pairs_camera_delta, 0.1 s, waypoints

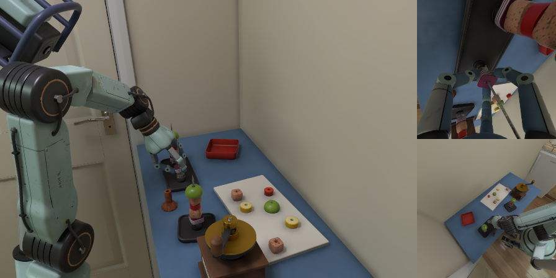R -93 87 1078, 50 76 42, 86 -49 -14, 31, tips 0 -21 146, 20 12 146, -21 13 146. Base. Camera 605, -5 -90 -44

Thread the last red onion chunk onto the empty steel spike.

position x=+3 y=+7 z=+3 rotation rx=-0.1 ry=+0.1 rz=+0.2 grip=-14 thumb thumb_x=+0 thumb_y=+3 thumb_z=-1 index index_x=-6 index_y=-4 index_z=-2 middle middle_x=+7 middle_y=-5 middle_z=-3 | base forward=+0 left=+0 turn_left=+0.0
